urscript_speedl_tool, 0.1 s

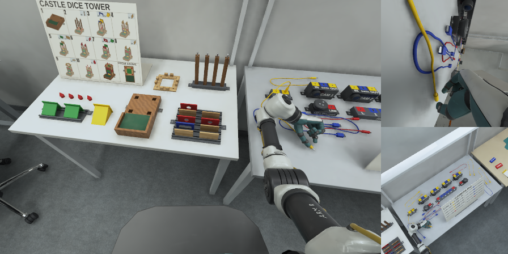R 489 590 339, 37 58 -72, 89 0 46, 13, tips 15 27 124, 15 66 126, 6 44 74, -10 40 66, -22 39 59. Base. Head -1 51. Camera 1395, 0 82 57, 100 0 0

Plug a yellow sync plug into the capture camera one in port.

speedl(in_tool([0.033, 0.002, 0.022, 0.00, 0.00, 0.00]), a=5)
rq_move(222)
set_thumb([0.000, 0.000, 0.000])
set_index([0.000, 0.000, 0.000])
set_middle([0.000, 0.000, 0.000])
set_ring([0.000, 0.000, 0.000])
set_little([0.000, 0.000, 0.000])
set_base([0.000, 0.000, 0.00])
set_head([0.00, 0.00])
